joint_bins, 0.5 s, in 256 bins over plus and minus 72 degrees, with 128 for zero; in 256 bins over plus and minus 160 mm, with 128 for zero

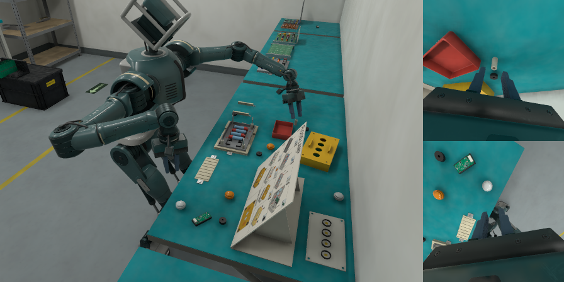R joints 96 100 -83 134 -82 99 -93, 271 -383 154, 1 0 -100, -79 -62 -1, 24. L joints 92 44 -109 58 -63 53 -37, 644 320 54, 33 -30 -89, 68 73 0, 36. Torso joints 335. Base. Camera 644 -1100 826, -25 78 -57, 95 32 2

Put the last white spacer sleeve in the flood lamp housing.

128 128 128 128 128 128 128 55 124 125 129 124 128 125 126 83 128 128 128 128
